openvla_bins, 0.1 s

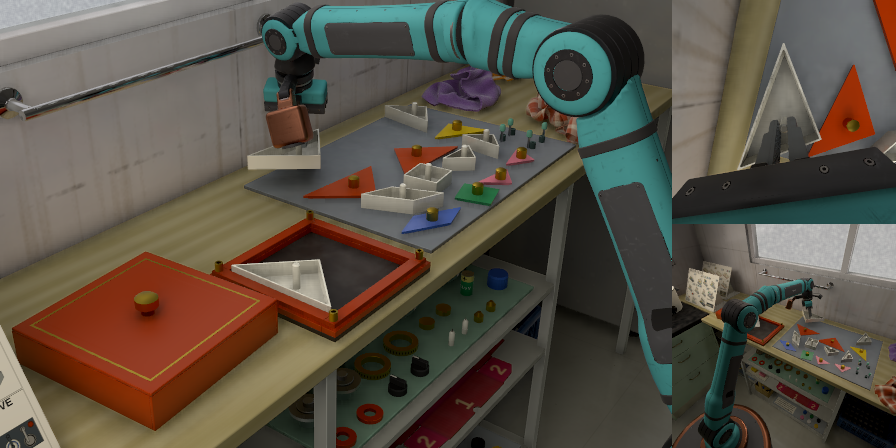R -71 -161 1650, 2 77 63, 99 7 -12, 11. Base. Camera 1507, 1 -89 -46

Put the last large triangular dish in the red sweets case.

128 133 109 129 127 128 0 128 128 128
